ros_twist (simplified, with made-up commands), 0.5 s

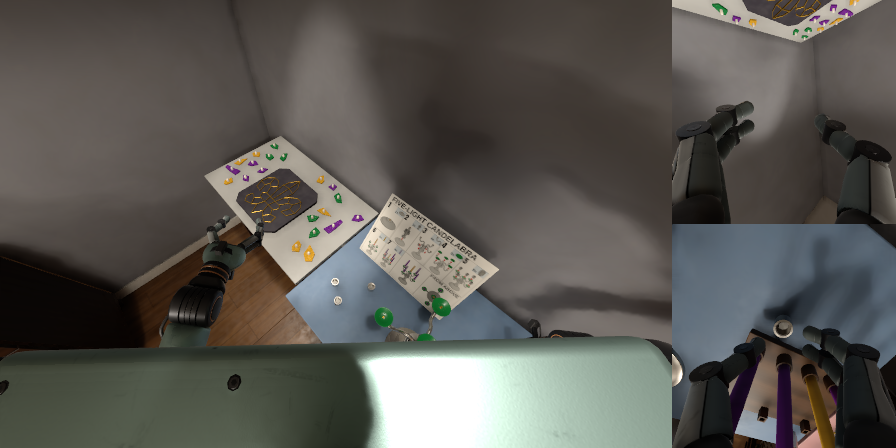R 146 -560 855, 0 0 -100, -31 -95 0, 41, tips 0 -30 146, 12 29 146, -12 28 147. L 450 242 1177, 96 -8 -25, 13 98 17, 68, tips 0 43 146, 12 -41 147, -12 -42 147. Base. Camera 120 -3 1683, 54 -1 -84, -2 -100 0

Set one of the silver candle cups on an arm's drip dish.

right_twist: {linear: {x: -0.002, y: 0.002, z: -0.068}, angular: {x: 0.00, y: 0.00, z: -0.17}}
right_gripper: {position: 0.041}
right_thumb: {thumb_x: 0.000, thumb_y: 0.000, thumb_z: 0.000}
right_index: {index_x: 0.000, index_y: 0.000, index_z: 0.000}
right_middle: {middle_x: 0.000, middle_y: 0.000, middle_z: 0.000}
left_twist: {linear: {x: 0.000, y: 0.000, z: 0.000}, angular: {x: 0.00, y: 0.00, z: 0.00}}
left_gripper: {position: 0.068}
left_thumb: {thumb_x: 0.000, thumb_y: 0.000, thumb_z: 0.000}
left_index: {index_x: 0.000, index_y: 0.000, index_z: 0.000}
left_middle: {middle_x: 0.000, middle_y: 0.000, middle_z: 0.000}
cmd_vel: {linear: {x: 0.000, y: 0.000}, angular: {z: 0.000}}
